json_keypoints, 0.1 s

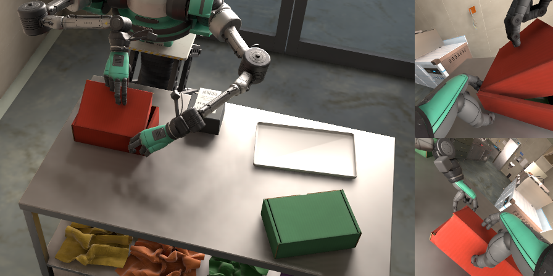R 473 43 153, 5 2 -100, 98 20 6, 72, tips 15 2 124, 24 89 126, 6 89 126, -10 40 66, -21 39 59. L 580 146 43, -21 -36 -91, -63 76 -16, 57, tips 15 -11 124, 24 -83 125, 6 -83 125, -10 -40 66, -21 -39 59. Base. Camera 1796 602 1474, -67 -14 -73, -25 97 5
{"right": {"points": [467.0, 40.3, 272.4, 428.1, 33.7, 150.0, 518.4, 52.0, 155.1], "thumb": [15.5, 2.0, 123.8], "index": [23.5, 89.4, 125.5], "middle": [5.9, 89.3, 125.6], "ring": [-9.6, 40.1, 65.8], "little": [-21.0, 38.8, 59.2]}, "left": {"points": [605.2, 188.6, 151.8, 555.9, 175.1, 36.6, 604.5, 116.4, 48.6], "thumb": [15.0, -10.8, 124.4], "index": [23.6, -83.0, 125.4], "middle": [5.9, -83.0, 125.5], "ring": [-9.8, -40.1, 65.8], "little": [-21.1, -38.9, 59.4]}, "base": [0.0, 0.0, 0.000]}

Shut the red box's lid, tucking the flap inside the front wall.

{"right": {"points": [471.2, 40.2, 260.6, 443.0, 35.4, 137.5, 519.9, 51.0, 144.6], "thumb": [15.3, 4.7, 124.4], "index": [23.5, 89.6, 125.5], "middle": [5.8, 89.5, 125.6], "ring": [-9.7, 39.8, 65.6], "little": [-20.8, 38.8, 59.2]}, "left": {"points": [605.2, 188.6, 151.7, 556.1, 175.0, 36.5, 604.3, 116.5, 48.4], "thumb": [15.1, -11.4, 124.4], "index": [23.7, -81.6, 125.4], "middle": [5.9, -82.2, 125.5], "ring": [-9.6, -40.1, 65.3], "little": [-20.9, -38.8, 59.4]}, "base": [0.0, -0.1, 0.000]}
